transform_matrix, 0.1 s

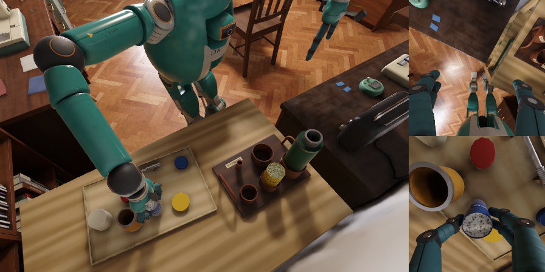R 335 -641 69, 1 1 -100, -41 91 0, 40, tips 0 -30 146, 12 28 147, -12 28 147. L 490 81 292, 0 -1 -100, 0 -100 1, 126, tips 0 75 145, 12 -74 147, -12 -74 147. Base. Camera 588 -661 742, -35 41 -84, 79 61 -3
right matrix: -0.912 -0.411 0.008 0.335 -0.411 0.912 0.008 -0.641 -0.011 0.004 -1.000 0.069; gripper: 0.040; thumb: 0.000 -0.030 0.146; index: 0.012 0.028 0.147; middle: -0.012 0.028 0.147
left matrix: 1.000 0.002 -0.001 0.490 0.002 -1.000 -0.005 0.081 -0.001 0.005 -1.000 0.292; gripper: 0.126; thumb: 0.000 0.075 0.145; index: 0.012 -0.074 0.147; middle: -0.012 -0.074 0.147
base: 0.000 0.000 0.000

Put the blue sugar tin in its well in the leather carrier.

right matrix: -0.912 -0.411 0.008 0.336 -0.411 0.912 0.008 -0.641 -0.011 0.004 -1.000 0.069; gripper: 0.024; thumb: 0.000 -0.019 0.143; index: 0.012 0.021 0.146; middle: -0.012 0.022 0.145
